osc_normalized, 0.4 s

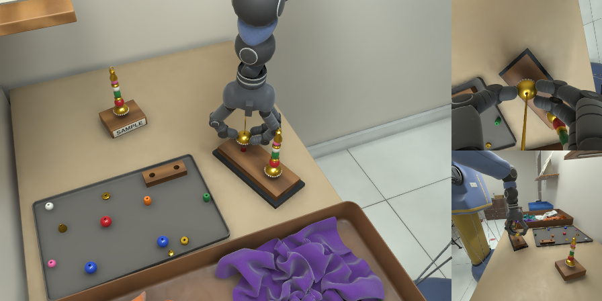R 668 -364 77, 3 -4 -100, -98 18 -4, 27, tips 0 -26 159, 15 24 160, -15 23 160. Base. Camera 807 324 820, -9 -66 -75, -99 13 1

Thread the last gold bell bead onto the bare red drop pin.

[-0.003, -0.004, -0.019, 0.000, 0.000, 0.000, 0.84, 0.000, 0.000, 0.000, 0.000, 0.000, 0.000, 0.000, 0.000, 0.000, 0.000, 0.000, 0.000]
